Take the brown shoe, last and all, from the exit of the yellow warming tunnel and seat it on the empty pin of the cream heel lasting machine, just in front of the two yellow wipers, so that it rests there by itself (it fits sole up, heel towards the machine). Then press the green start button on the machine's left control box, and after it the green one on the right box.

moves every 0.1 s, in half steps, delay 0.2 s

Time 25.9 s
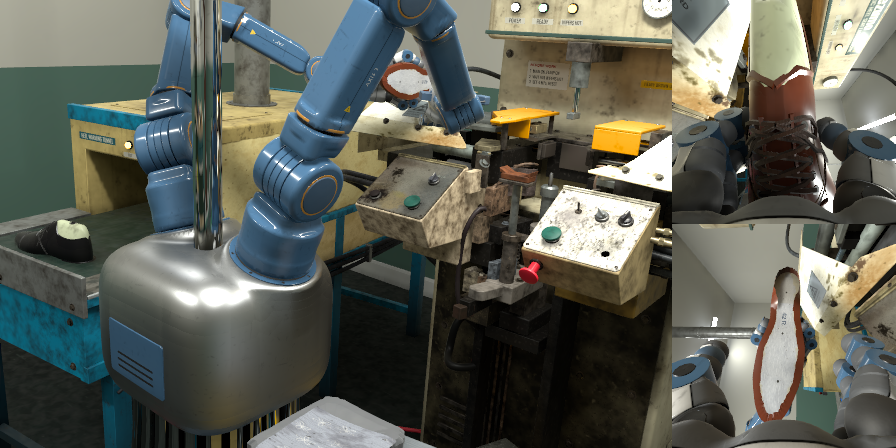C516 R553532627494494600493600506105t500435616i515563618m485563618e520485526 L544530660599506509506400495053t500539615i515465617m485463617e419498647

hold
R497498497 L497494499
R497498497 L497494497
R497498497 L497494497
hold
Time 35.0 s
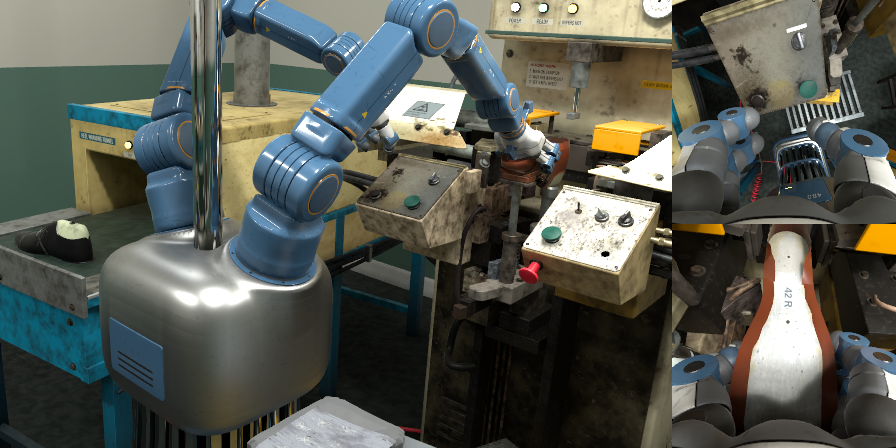C516 R610568637553563557575497433064t500458615i516547618m485542617e534498557 L524561631539586534559505419043t500533616i515468617m485468617e434496642

R494500494i500502500m501502500 L516520492501500502500t500494500i500505500m500505500
R494498494t500496500i500505500m501505500 L520524491503502503500t500494500i500505500m500505500
R493488492t500492500i499508499m501508500 L524528490t500494500i500505500m500505500
R491472486t500491500i499508499m501508500 L526530489503502501500t500494500i500505500m500506500
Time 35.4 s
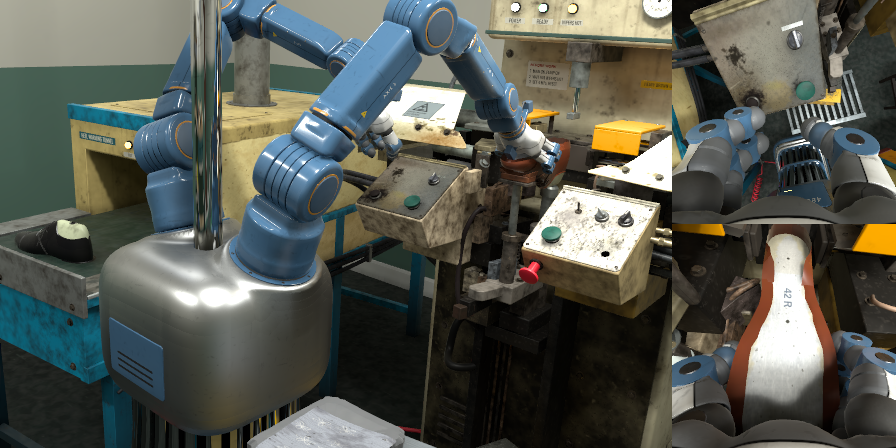C516 R610568637554562557574497433072t500453615i516550618m484545617e533497557 L526564630538586535559507419032t500528616i515473617m485473618e439498643

R483454474498500501500t500492500i499504500m501507500 L524530490503502503500t500494500i500505500m500506500
R474446460497500503500i500499500m501503500 L524530490t500494500i500506500m500506500
R468450441497500505500t500500501i500496500m500499500 L524528490503500501500t500494500i500506500m500506500
R463460428496500506500t500502500i500495500 L522526490503500503500t500494500i500506500m500506500
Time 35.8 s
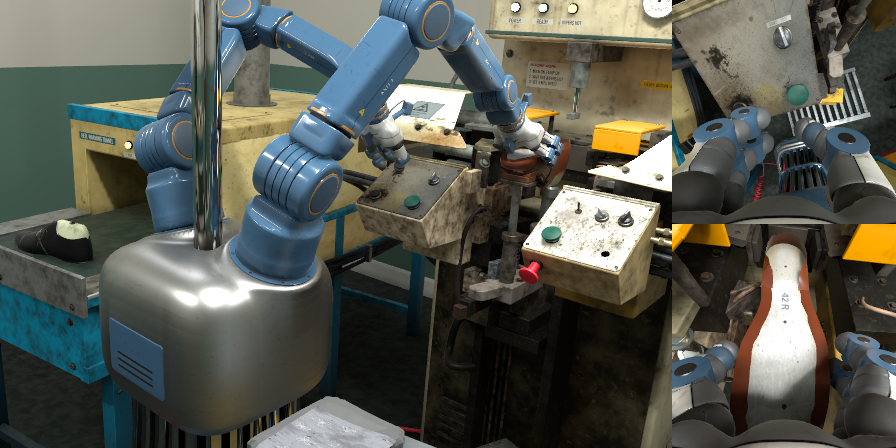C516 R608562634554562557574496433088t500445616i515557617m485554617e530494553 L533572628536586536557510419019t500520616i515479618m485479618e448502643

R461468422494500506500t500503500 L520522491t500494500i500507501m500507502
R460474425494500506500 L515518495t500494499i500507502m500508502
R467480439496500506500 L509512497t500494499i500508501m500508500
R478486459495500504500 L505508496501500502500i500508499m500508498
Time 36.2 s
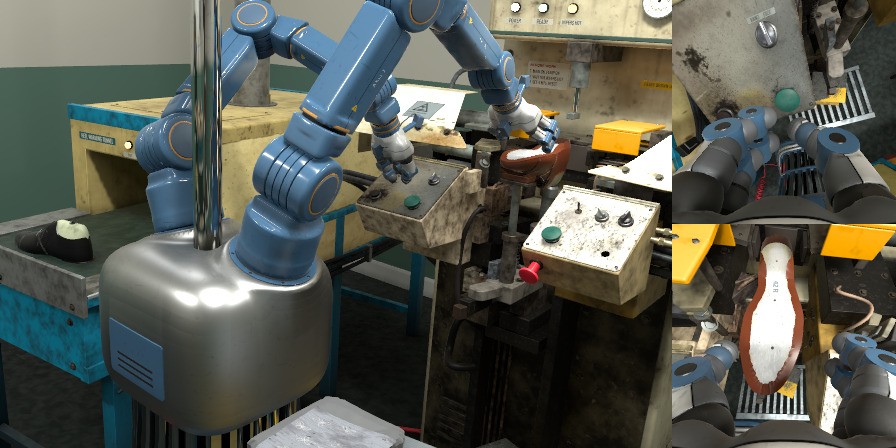C516 R600553619552566555574497433086t500445616i515554617m485553617e523487538 L538578626535586538557513419007t500514617i515485618m485485619e456506643

R489494480497500503500 Lt500498500m500505498
L502500499t500495497i500506497m500505498
R499500498 Lt500488491i500512494m500511494
Lt500481484i500518489m500518489
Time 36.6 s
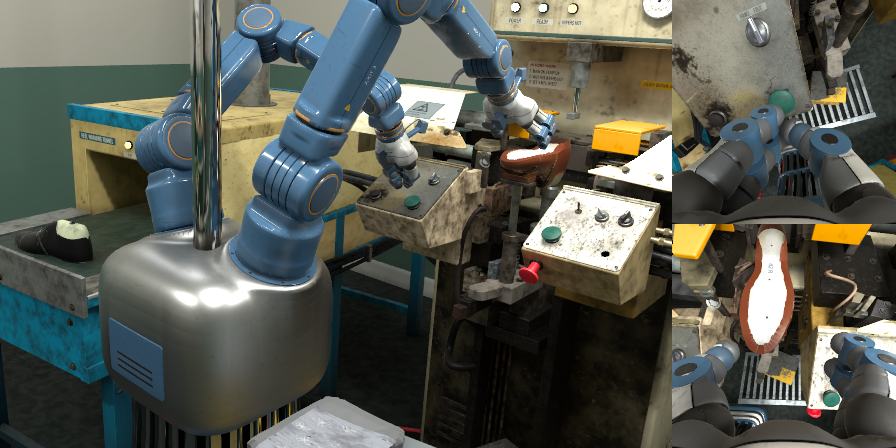C516 R595550610550569553574497433085t500446616i515553617m485553617e519484529 L539580625534586538557513419000t500509616i515492620m485492619e458507643

R499500498t500503500i500497500m500496500 Lt500484485
R502504493t500509500i500491500m500491500 L500500500t500490492i499511493m501511493
R503508482498500501500t500512500i500488500m500487500 L501504502t500507506i498495503m502495503
R504512467497500503500t500512500i500488500m500487500 L501506504t500507506m503493504
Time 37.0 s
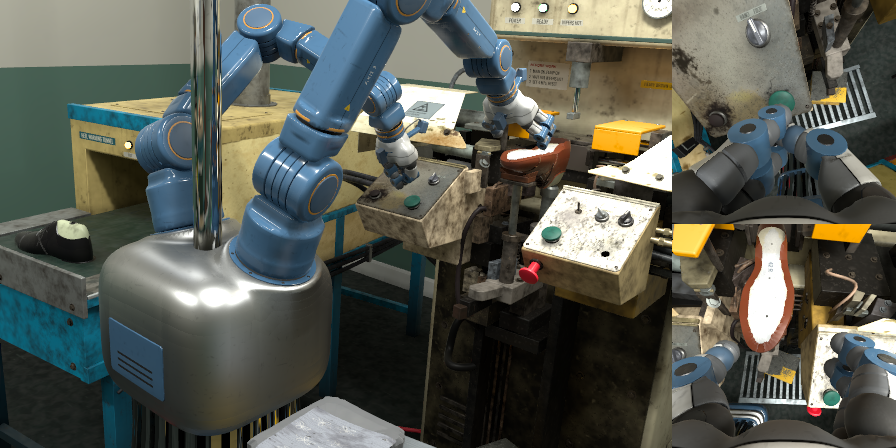C516 R595550609550569553574498433084t500446616i515552617m485553617e518484528 L539580625534586538557513419000t500501610i518499616m482499616e458507643

R505516452496500506500t500512500i500488500m500488500 L504508505t500507505m503493504
R506520443494500506500t500512500i500488500m500488500 L506512504t500506504i497495503m503495503
R506522441494500506500t500512500i500488500m500488500 L506516506
R506522441494500506500t500512500i500488500m500488500 L507516508499502498500
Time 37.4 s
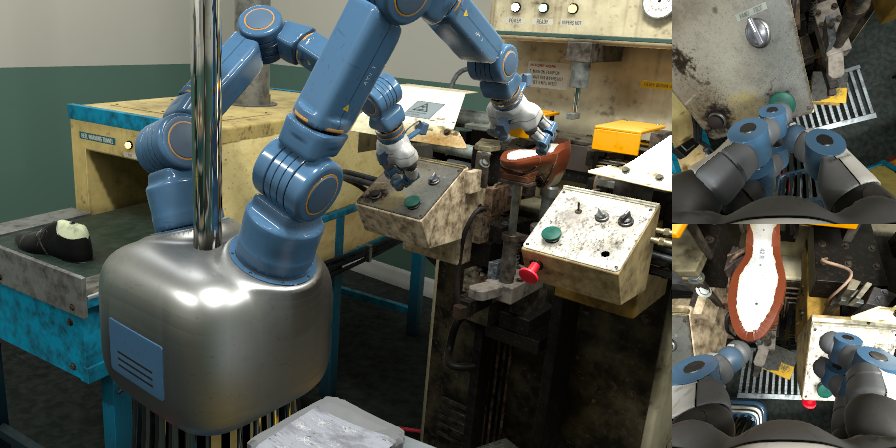C516 R596553603548571551574498433060t500458616i515541617m485540617e518484525 L540581626534586538557513419000t500504613i518497617m482497617e459508643

R507524439494500506500t500508500i500493500m500493500 L505516509
R507526439494500508500t500506498i500494499m500495499 L505516509t500498499i499502499m501502499
R507526441494502508500t500502500i500498500m500498500 L507516508t500493495i499506496m501506496
R508530442494502506500t500502500i500498500 L506514506t500489492i499510494m501510494
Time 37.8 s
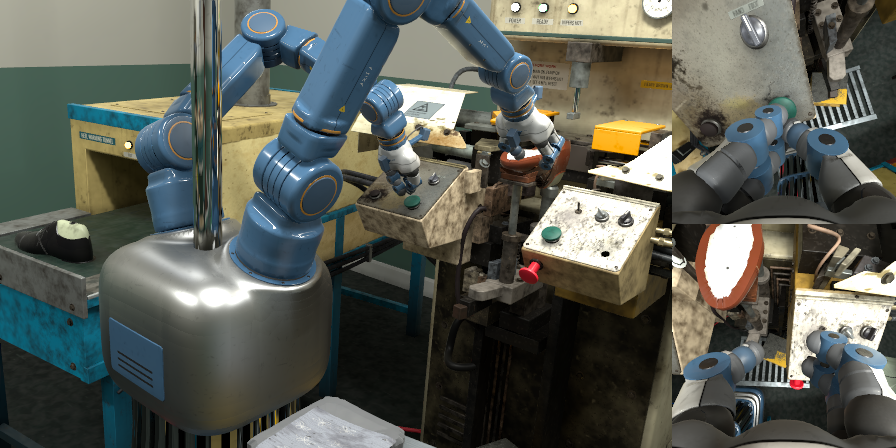C516 R598557591545575548574498433038t500469616i515530618m485529617e517485521 L541584628535586537556513418000t500508616i517494619m483495618e460510644

R508536447492500507500t500509496i500492497m500492497 L504512505t500489492i499511494m501510494
R506542456492500509500t500501500i500498500m500498500 L501506504t500488490i499511493m501510493
R507548464492500509500t500503499i500497499m500497499 L501504504t500493494i499508495m502505496
R506552475492500507500t500507497i500493498m500494498 L504510505t500505503i499496502m502494503
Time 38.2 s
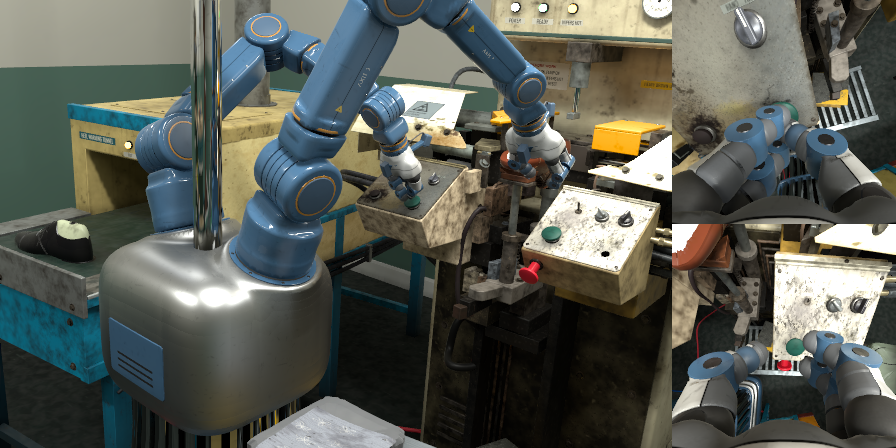C516 R600565577540580544574499433029t500474615i515526617m485526617e518485520 L543588629535586537556513418000t500505614i517497617m483499616e461512645

R506550485494500506500t500499501i500500501m500500501 L507518508t500505503i498494503m502493504e511518507
R502540493496500506500t500505498i500495498m500495498 L507518508m502493504
R501524497497500503500t500496503i500503502m500502502 L506514506t500504502i498495502m502494503
R500512500i500502501 L504510505t500504502
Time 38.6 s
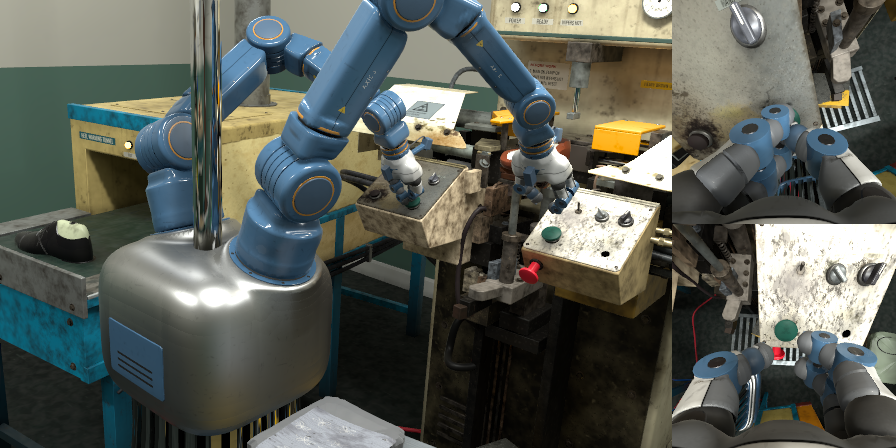C516 R601576572535585539574500433018t500480613i515521616m485521616e523487522 L544590631535586537556513418000t500505613i518499616m481500615e463514646

R503504501 Lt500502502i497497502m503497502
Lt500498499i497500500m503500500
hold
Lt500504503i497495503m503495503
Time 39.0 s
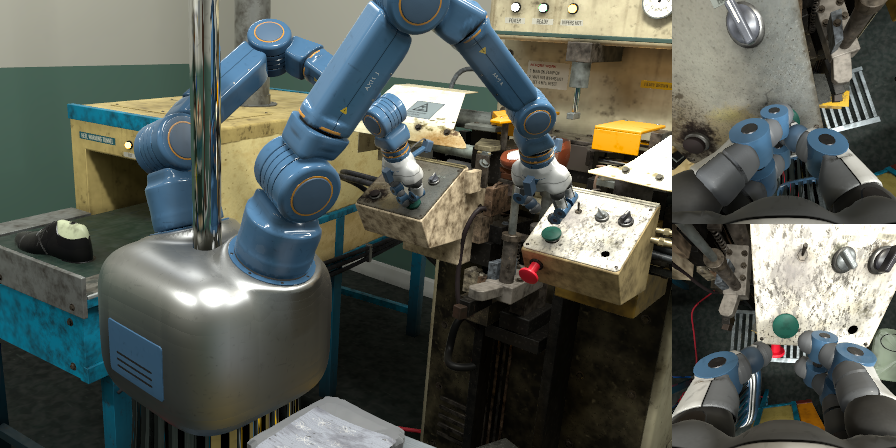C516 R601579571534586538574500433022t500477615i515522617m485522617e525488524 L544591631535586537556513418000t500505613i518499616m481500616e463515646

Li497495503
R503500503
R506502504
R504502505 L502510506
hold
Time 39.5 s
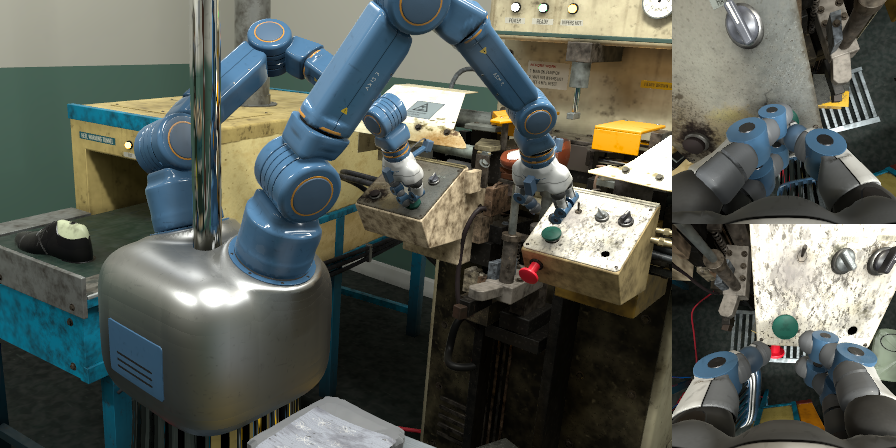C516 R601579571534586538574500433024t500476616i515523617m485522617e525488524 L544591631535586537556513418000t500504614i518499616m481499616e463515646

hold
Rt500501500m500499500 L501508504
R503502501t500505500i500496500m500495500 L496496499
R503506503 L489480491
R504510505t500505500i500495500m500495500 L478454480
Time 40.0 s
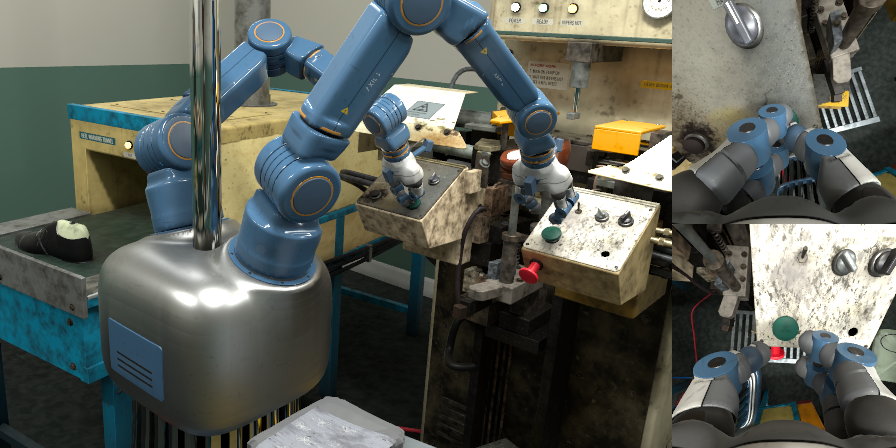C516 R601579572534586538574500433024t500476616i515523617m485522617e526488524 L544591631535586537556513418000t500504614i518498616m481499616e463515646

R504512505t500505500i500495500m500494500 L471430470
R506514506t500505500i500495500m500494500 L466420463
R507518508t500506500i500495500m500493502 L469424464
R508520510t500506500i500494501m500493502 L476442472e478474486
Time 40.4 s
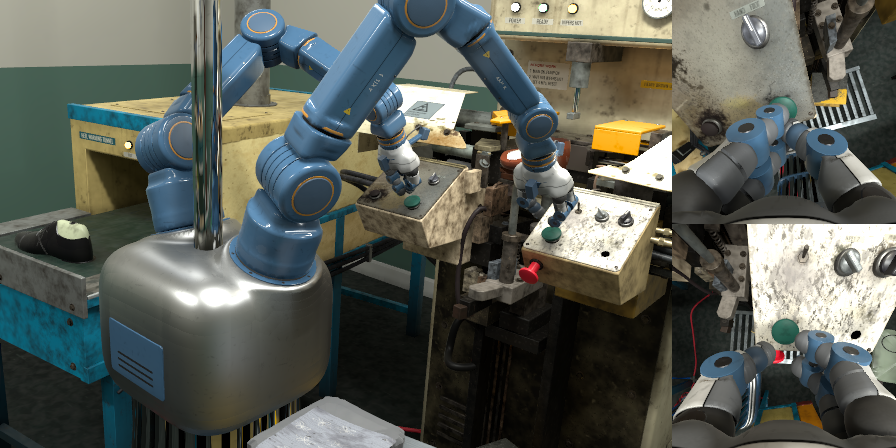C516 R603581573534586538574500433014t500481616i515519617m485518618e527489525 L540581627535586537556513418000t500507616i517495618m483495618e458508644

R510520509t500506500i500493503m500492501 L484460482
R507518508t500506500i500493502m500493499 L493480492
R506512506i500492500m500494498
R504508505t500503498i500495498m500497499
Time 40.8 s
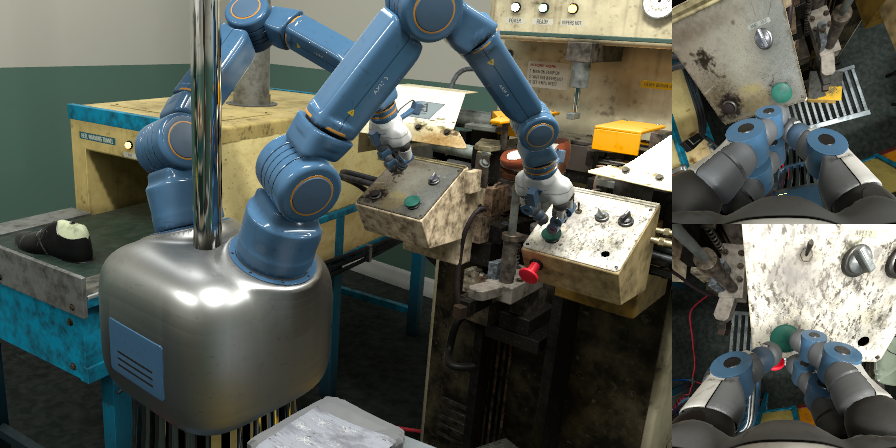C516 R604585575534586538574500433003t500487616i515514620m485512621e531491527 L535569621535586537556513418000t500508616i516495618m483495618e453501640

R503506503t500510493i500489495m500491495
R504512505t500516487i500484491m500485491
R506518506t500520482i500480486m500480486
R505520509t500514488i499486490m500485490
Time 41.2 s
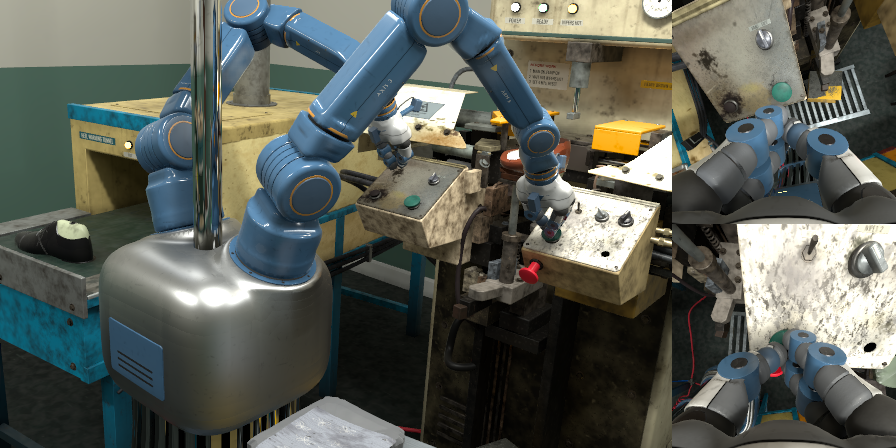C516 R605588576534586538574500433000t500492615i515507619m485507619e533492529 L535568620535586537556513418000t500508616i516495618m483495618e452501640

R505520509t500495504i498504502m501503501 L500500500
R503516509i498508504m501506503
Rt500498502i498502502m502503502
Rt500501500i497500501m502501501 L503502501501500502500
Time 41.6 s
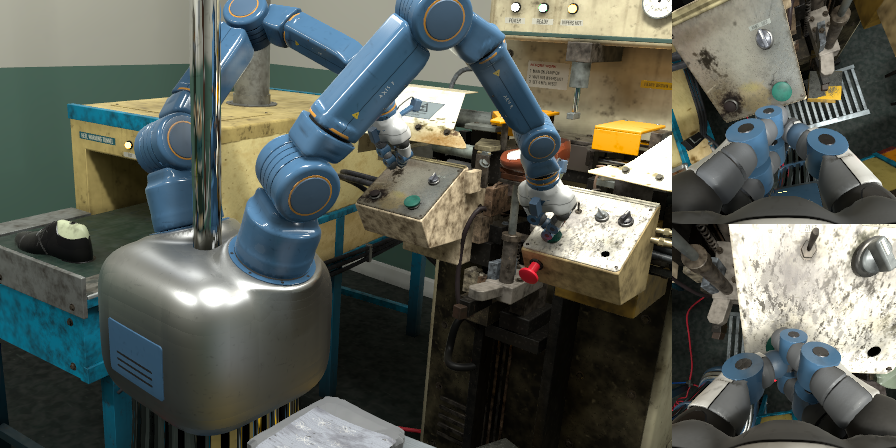C516 R607590576535586538574500433000t500499610i518499614m482498614e535494530 L534568620535586537556513418000t500508616i516494618m483495618e452501640

Rt500508494i497492496m502493496
Rt500509492i497491494m503492495
Rt500493505i497507504m503507505 L503500503
hold
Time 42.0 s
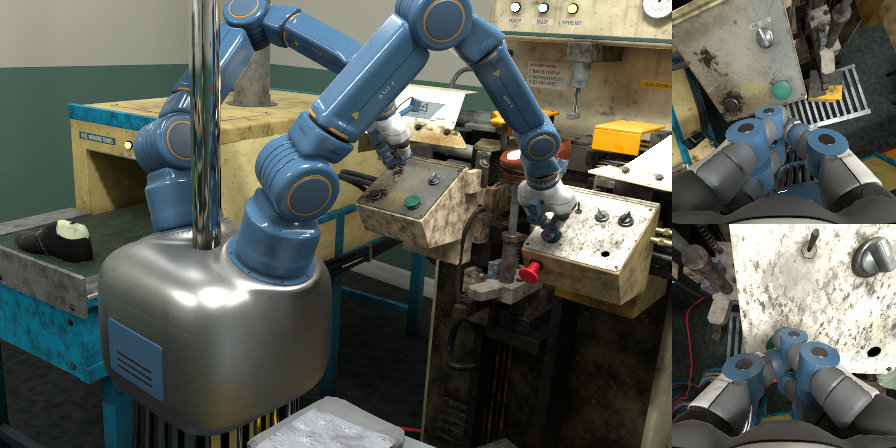C516 R607590577535586538574500433000t500499611i519499615m482498614e535494530 L534568620534586538556513418000t500508616i516494618m483495618e453501640

R500510506t500493505
R496500501
R489482493t500506495i496494496m503495497
R479456482
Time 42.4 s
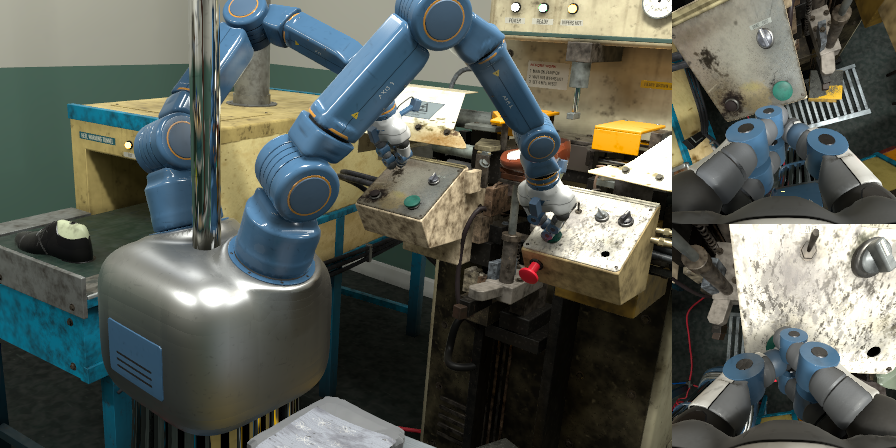C516 R607590577535586538574500433000t500498612i519500615m481499615e535494530 L534568620534586538556513418000t500508616i516494618m483495618e453501640

R471432470
R467420465
R467424465t500492505i497507504m503507504
R476442472
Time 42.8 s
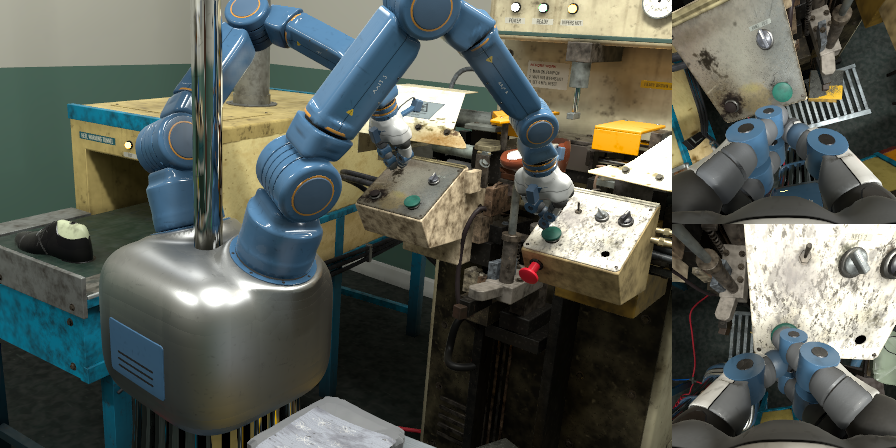C516 R603581573534586538574500433000t500500611i519499615m481499615e527489525 L535568621534586538556513418000t500508616i516494618m483495618e453501640

R485462482
R493480492
Rt500509494i497491495m503492495
Rt500508495i498492496m502493496
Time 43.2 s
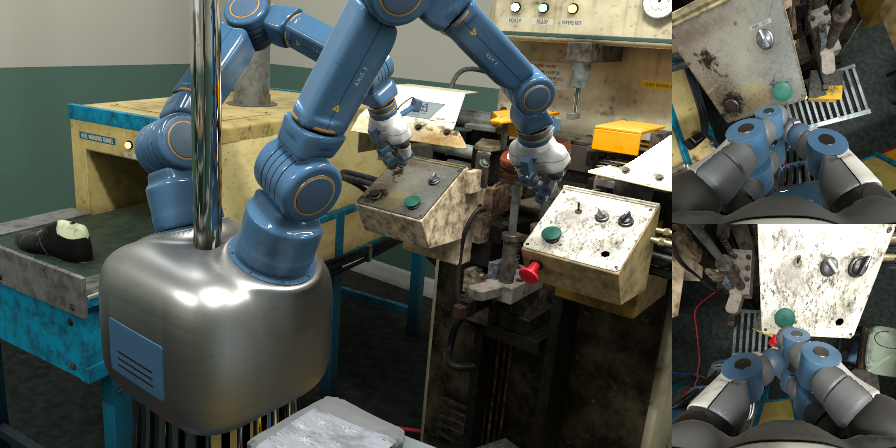C516 R597568567534586538574500433000t500495614i518503617m482503617e517485518 L535568620534586538556513418000t500508616i516494618m483495618e453501640

Rt500504497i498495498m502496498
Rt500496503i498503502m502503502
Rt500496502
R497500499
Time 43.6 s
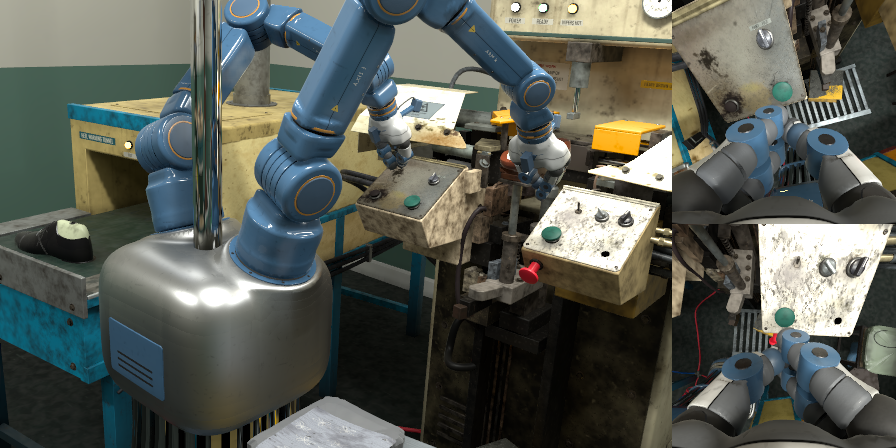C516 R597567567534586538574500433000t500496614i517502617m483503617e516485517 L535568620534586538556513418000t500508616i516494618m483495618e453501640

Rt500499500i498500500m502501500
R497498499
hold
Rt500501500m502501501
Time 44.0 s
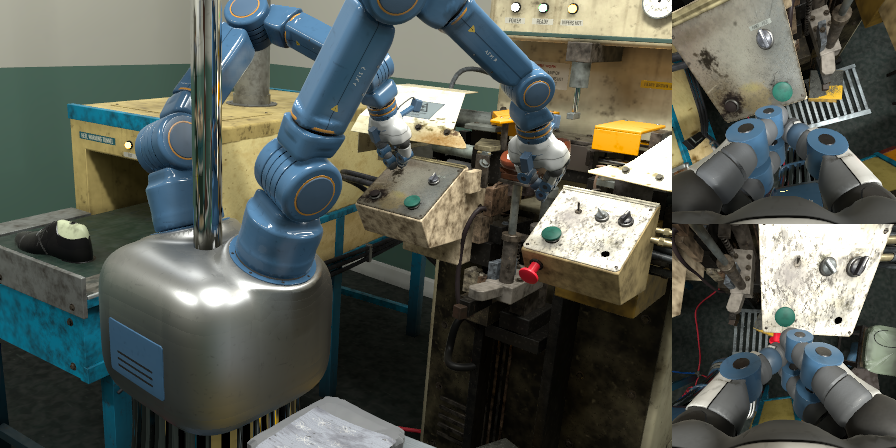C516 R597567567534586538574500433000t500493615i517505618m483504618e516485517 L535568620534586538556513418000t500508616i516494618m483495618e453501640

hold
hold
Rt500499500
Rt500499500
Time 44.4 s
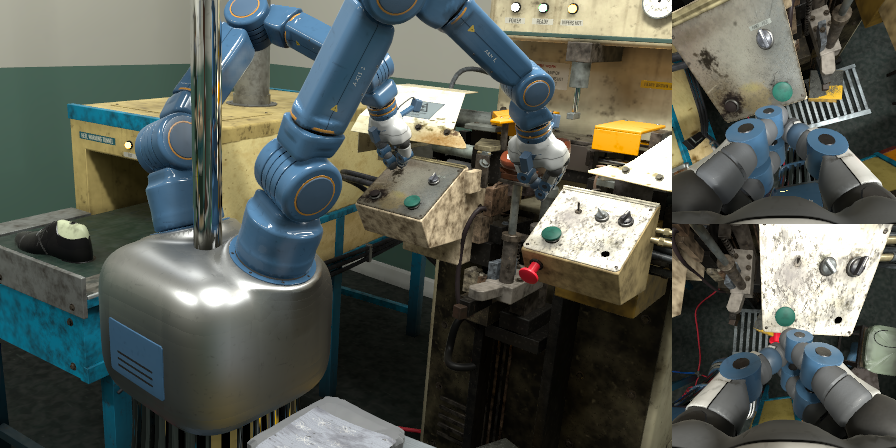C516 R597567566534586538574500433000t500493615i516505618m483504618e516485517 L535568620534586538556513418000t500508616i516494618m483495618e453501640

hold
Rt500501500i499499500m502499500
hold
Rt500501500m502500500
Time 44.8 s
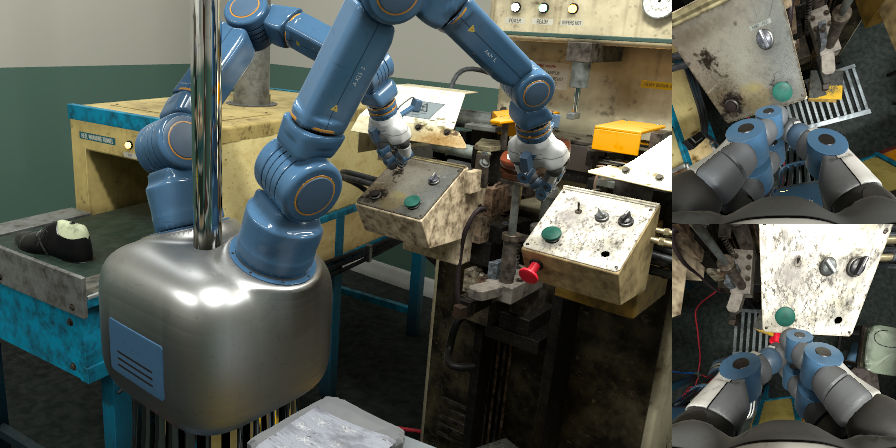C516 R597567566534586538574500433000t500493615i516505618m483504618e516485517 L535568620534586538556513418000t500508616i516494618m483495618e453501640

Rt500498501i499501500m502502501
hold
hold
hold
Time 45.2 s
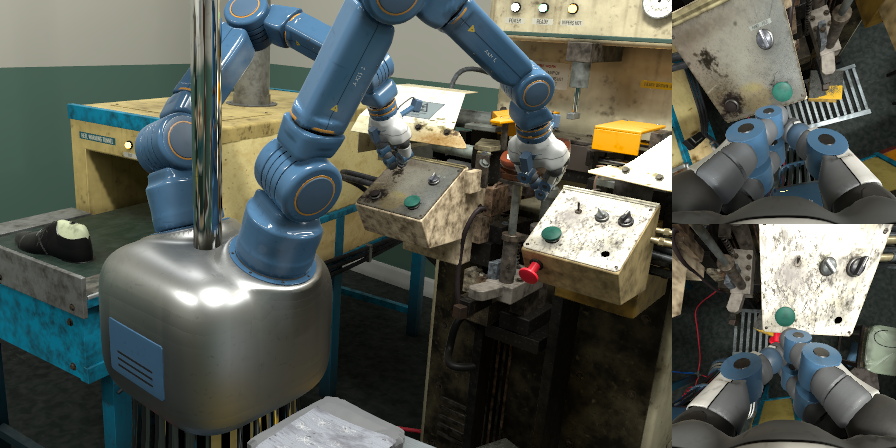C516 R597567566534586538574500433000t500494615i516505618m483504618e516485517 L535568620534586538556513418000t500508616i516494618m483495618e453501640

done
